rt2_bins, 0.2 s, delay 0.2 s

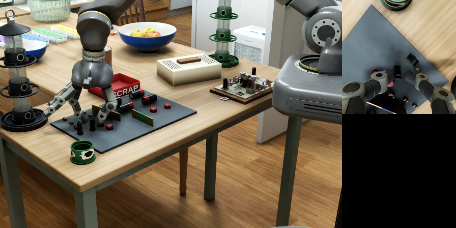R 659 194 811, 9 3 -100, 95 29 9, 17, tips 0 -21 176, 30 122 160, 0 19 179, -30 124 157. Base. Camera -20 1280 1403, 34 -84 -42, -93 -37 1

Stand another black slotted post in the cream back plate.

0 128 128 128 128 128 128 255 128 129 127 128 128 128 128 126 127 128 128 128 128 128 128
